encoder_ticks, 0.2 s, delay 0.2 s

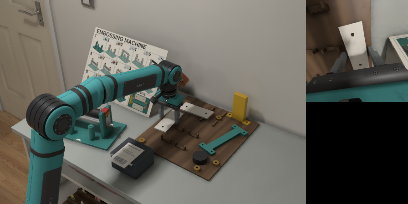R joints 26 12 93 0 75 -9, 702 -311 29, 0 0 -100, 28 96 0, 64. Base. Camera -660 -690 1117, 77 26 -58, 29 -96 -3
2342,2184,3105,2047,2900,1941,64,0,0,2048

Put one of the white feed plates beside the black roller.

2342,2186,3111,2047,2891,1941,64,0,0,2048
